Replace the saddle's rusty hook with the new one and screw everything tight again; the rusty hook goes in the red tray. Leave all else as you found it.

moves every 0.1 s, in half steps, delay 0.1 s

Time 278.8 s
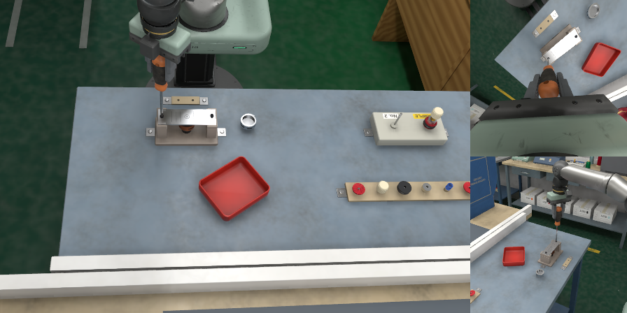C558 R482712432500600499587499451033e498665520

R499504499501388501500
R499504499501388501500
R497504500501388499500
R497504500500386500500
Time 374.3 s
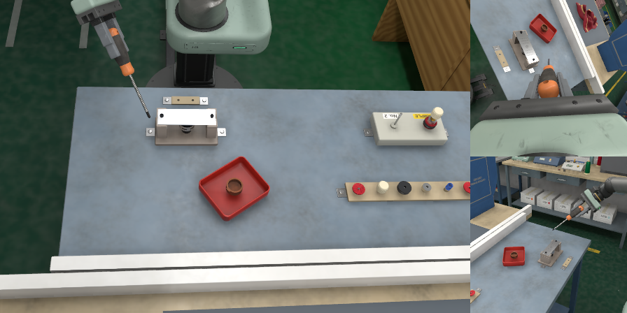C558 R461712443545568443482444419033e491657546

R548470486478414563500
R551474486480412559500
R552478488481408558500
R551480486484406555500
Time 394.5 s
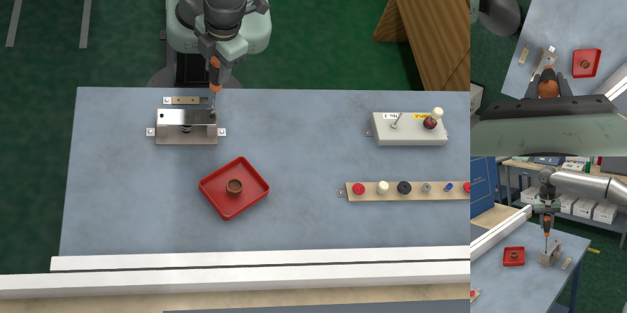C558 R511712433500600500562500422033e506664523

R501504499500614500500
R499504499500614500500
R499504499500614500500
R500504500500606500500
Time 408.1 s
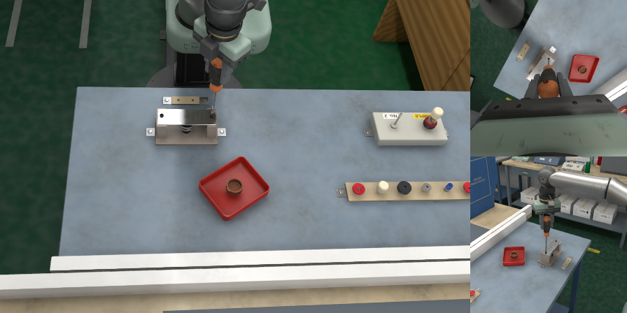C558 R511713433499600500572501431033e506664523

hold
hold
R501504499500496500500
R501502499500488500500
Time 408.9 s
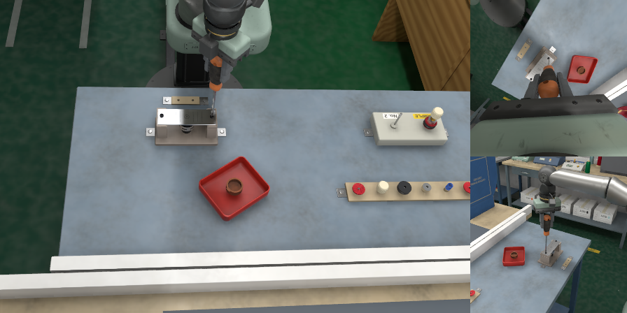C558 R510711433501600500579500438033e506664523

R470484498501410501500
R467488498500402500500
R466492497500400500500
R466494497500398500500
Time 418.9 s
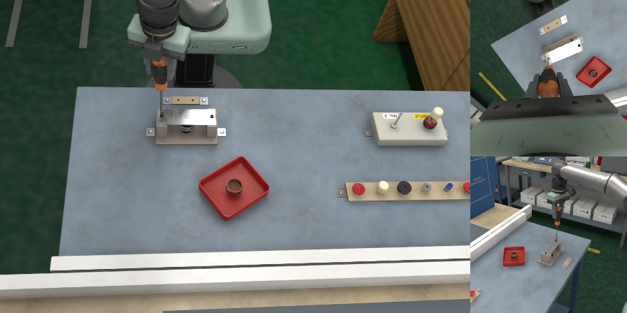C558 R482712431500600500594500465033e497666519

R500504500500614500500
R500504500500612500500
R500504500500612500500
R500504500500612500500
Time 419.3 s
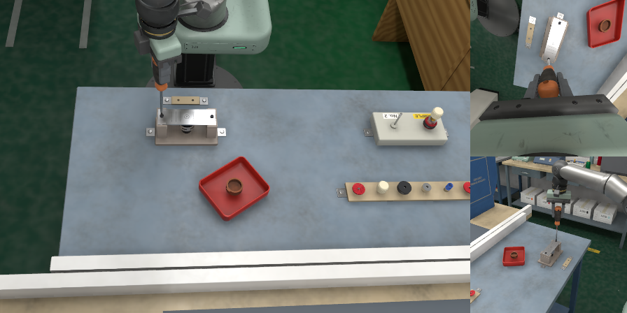C558 R482712431501600500535500406033e500666519

R500504500501612501500
R500504500501614501500
R500504500500606500500
R500504500500566500500
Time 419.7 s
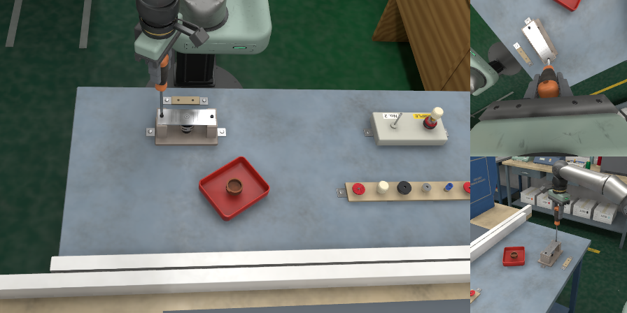C558 R482712431501600499452500412033e502666519

hold
hold
hold
R500496500
R500492500500494500500
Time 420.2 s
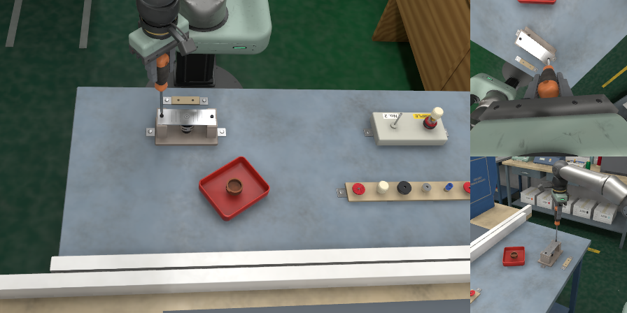C558 R482712431501600499429500430033e503666518

R500492500500454500500
R499496499500410500500
R499498499500392500500
R500498500500390500500
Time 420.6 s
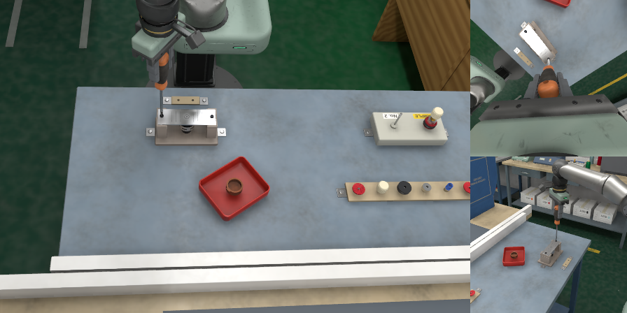C558 R482711431501600500449500414033e502666518

R501500501500388500500
R500500500500388500500
R500500500500390500500
R500500500500388500500
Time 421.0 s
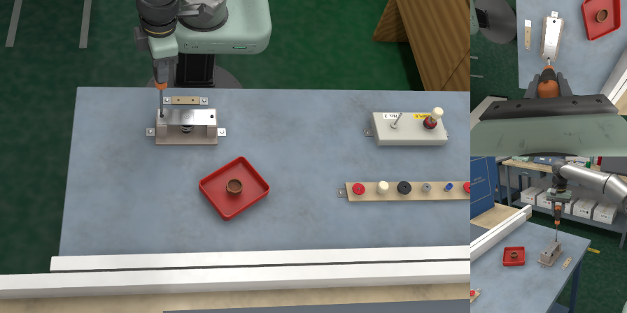C558 R482711431501600500541500409033e499666519

R500500500500388500500
R500500500500388500500
R500500500500388500500
R500500500500390500500
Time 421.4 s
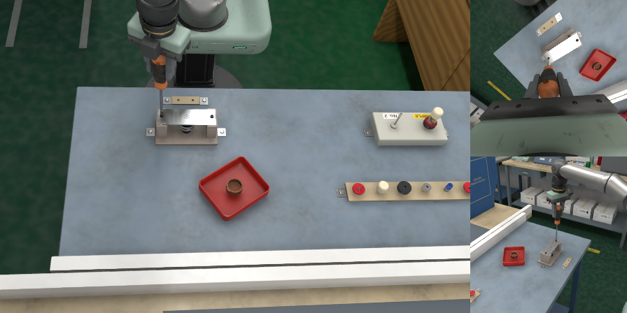C558 R482711431500600500596500471033e497666519

R500500500501390501500
R500500500501388501500
R501500499500388500500
R500498500500388500500
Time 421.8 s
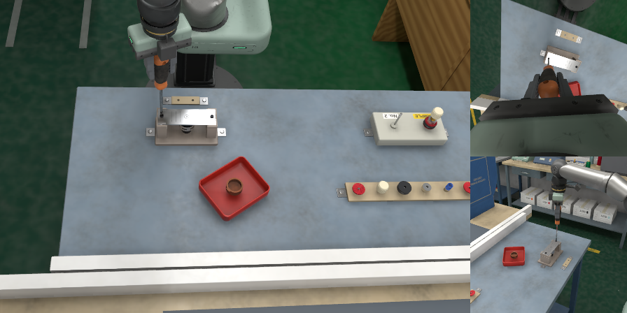C558 R482711431499600501590500544033e495666519

R501498501500390500500
R500500500500388500500
R500500500500388500500
R500500500500388500500
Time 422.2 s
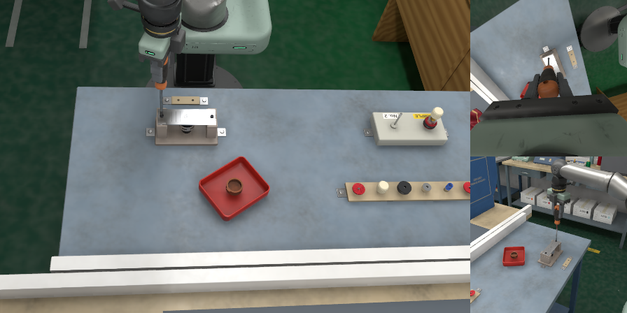C558 R482711431499600500515500599033e492666520

R499500501500388500500
R499502501500396500500
R500506500500436500500
R501510499500486500500
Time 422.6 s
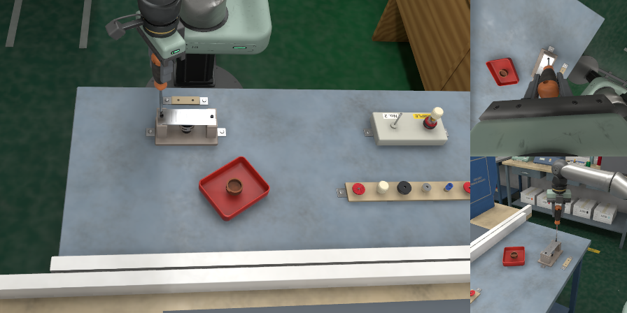C558 R482711431499600499437500578033e490665521

R500508500501546499500
R500504500500590500500
R500504500500608500500
R500504500500612500500
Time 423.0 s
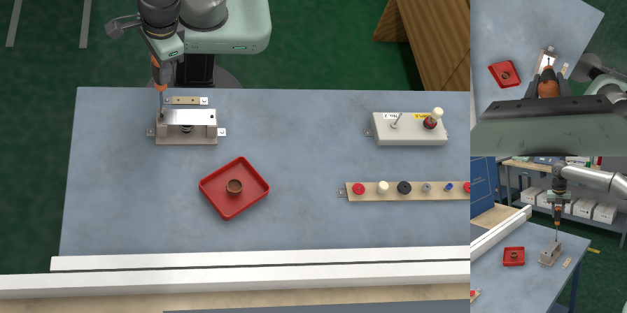C558 R482712431499600500459500591033e491665521

R500504500500614500500
R501504499500614500500
R501504499500614500500
R501504499501614499500
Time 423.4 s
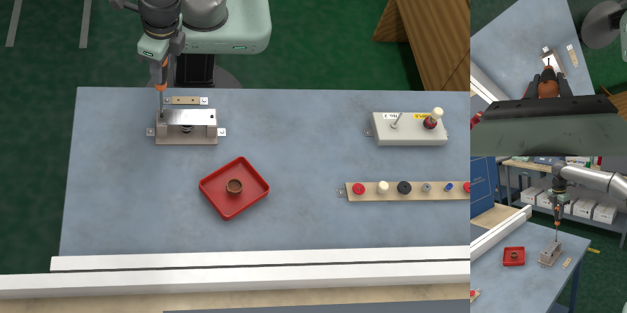C558 R482712431499600500541500591033e493665520

R499504499500614500500
R500504500500614500500
R500504500500614500500
R499504499500614500500
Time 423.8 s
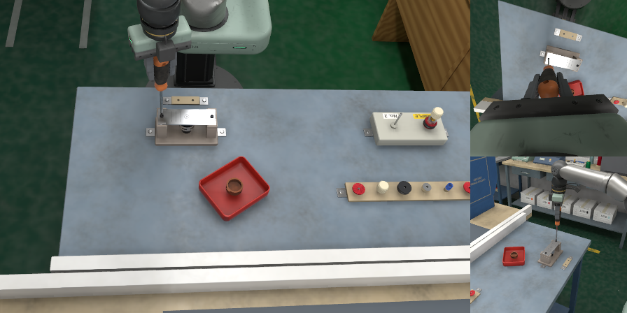C558 R482712431500600501592500538033e496666519

R500504497500614500500
R501504499500614500500
R500504500500614500500
R500504500500614500500
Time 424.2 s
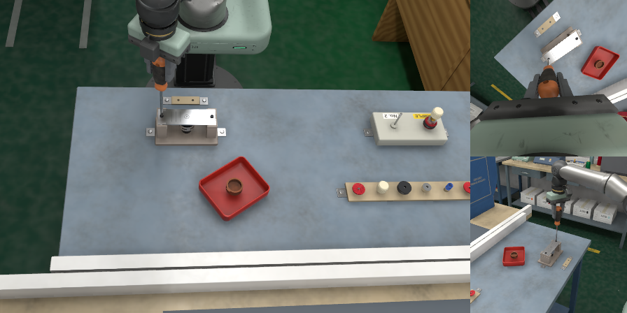C558 R482712431501600501589500455033e498666519

R500504500500614500500
R500504500500614500500
R500504500500614500500
R500504500501614501500
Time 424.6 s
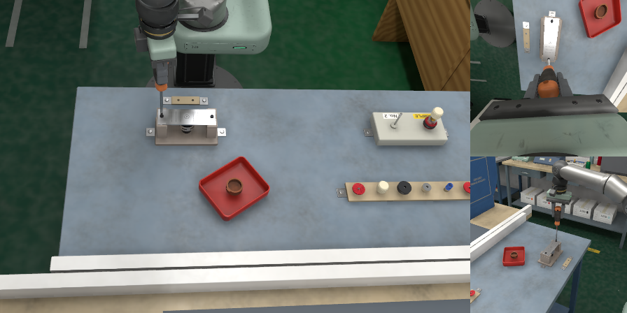C558 R482712431501600500514500401033e500666519

R500504500501612501500
R500504500500606500500
R500504500500566500500
R500504500501524501500
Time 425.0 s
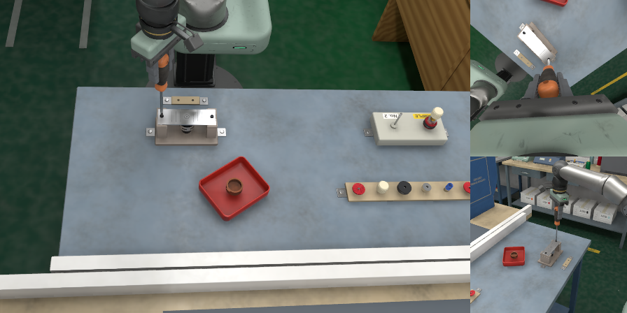C558 R482712431501600499436500423033e503666519

hold
hold
R500496500
R500492500500494500500
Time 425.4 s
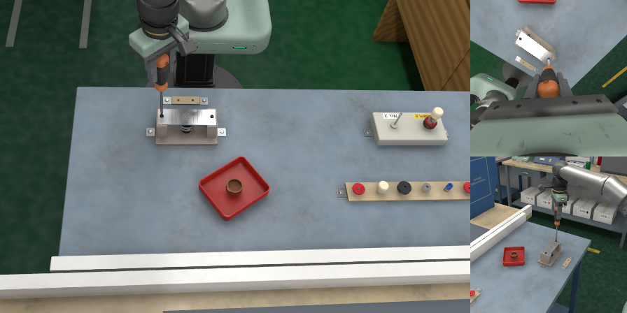C558 R482712431501600499429500430033e504666518

R500492500500454500500
R500496500500410500500
R499498499500392500500
R500498500500390500500
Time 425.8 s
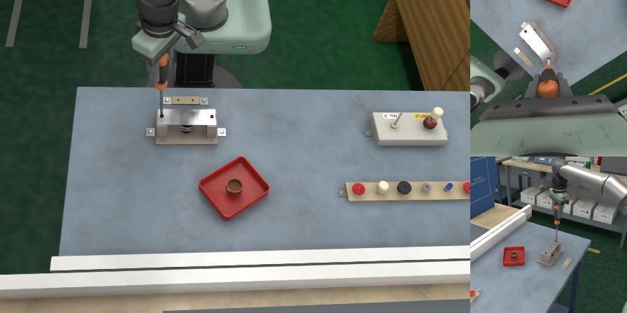C558 R482711431501600500458500409033e502666518

R500500500500388500500
R500500500500388500500
R500500500500390500500
R500500500500388500500
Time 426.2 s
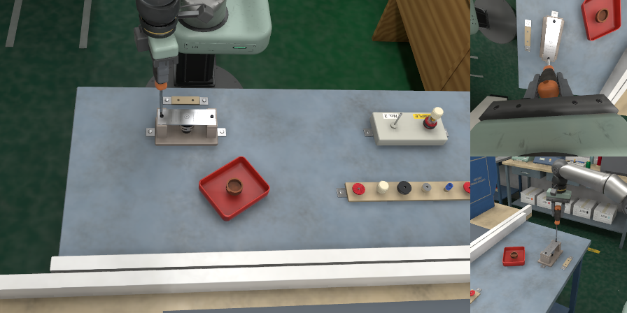C558 R482711431501600500541500409033e500666518

R500500500500388500500
R500500500501388499500
R500500500500390500500
R500500500500390500500
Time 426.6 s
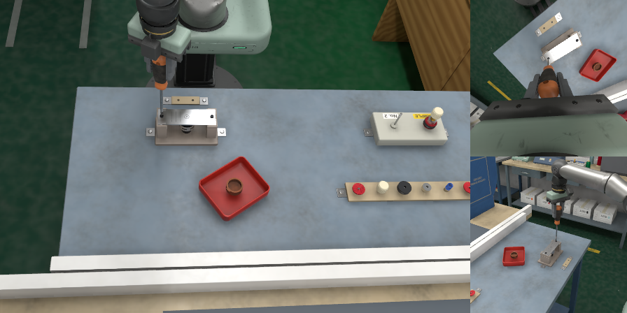C558 R482711431501600501596500471033e497666519

R501498501500388500500
R500500500500388500500
R500500500500388500500
R500500500500388500500
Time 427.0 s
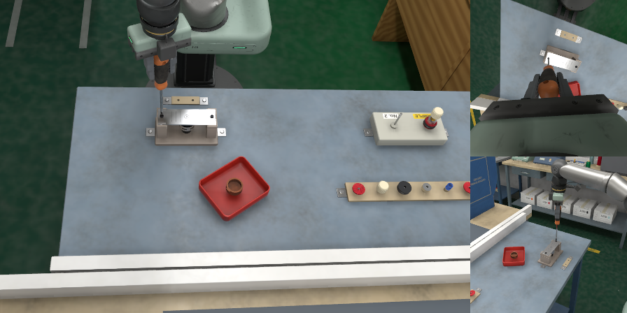C558 R482711431500600501585500553033e495666519

R500500500500390500500
R500500500500388500500
R500500500500388500500
R500500500500388500500
